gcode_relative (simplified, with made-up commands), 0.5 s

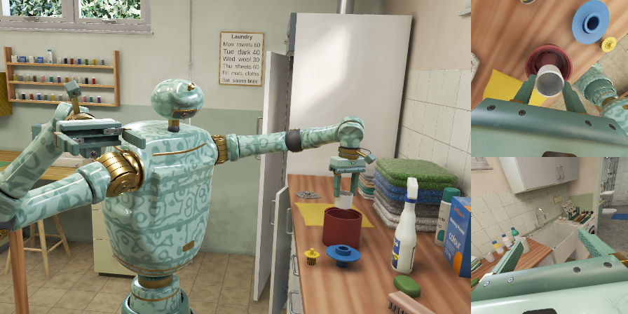R 376 -489 423, 95 -29 -7, -30 -96 1, 110. L 570 301 180, 0 -1 -100, -60 -80 1, 53. Base. Camera 928 -932 558, -53 82 -22, 84 55 4

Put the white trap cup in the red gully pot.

T2 G91 G1 X0.3 Y1.0 Z-23.3 A-0.8 B-1.1 C0.0 S49.0
